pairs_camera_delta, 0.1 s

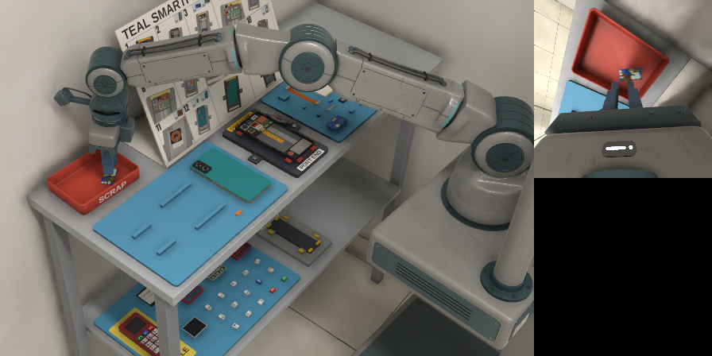R -306 -27 1580, -12 71 69, 10 -68 72, 16. Base. Camera 1134, 4 -72 -69

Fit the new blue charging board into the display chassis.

position x=+27 y=+6 z=-16 rotation rx=-0.6 ry=+1.7 rz=+1.0 | base forward=+0 left=+0 turn_left=+0.0
